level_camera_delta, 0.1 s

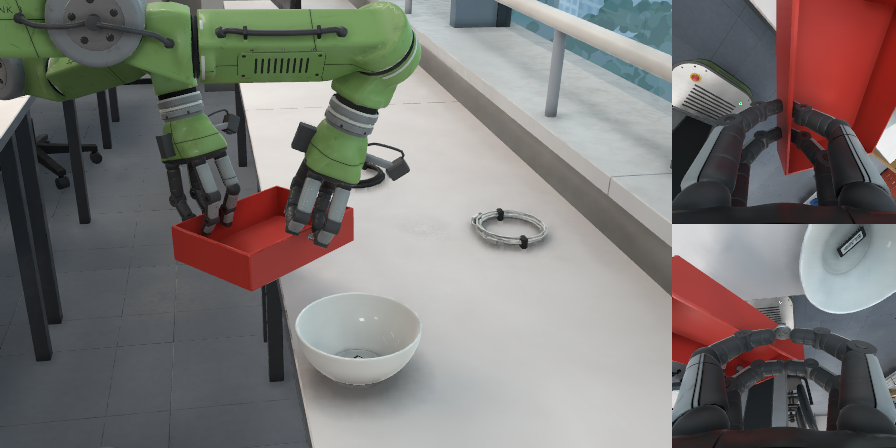R -40 423 889, -37 93 -3, 8 0 -100, 13, tips 18 -16 131, 18 14 131, -18 6 127, -18 -6 127. L -169 457 999, 23 95 -21, 73 -31 -61, 0, tips 18 6 146, 18 -8 145, -18 -8 145, -18 6 146. Camera 565, 0 42 91, 100 -1 0

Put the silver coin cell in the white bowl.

R524507452500500500487t500509495i500487492m500495497r500505497 L500500500500500500500t500474484i500534478m500534478r500462470
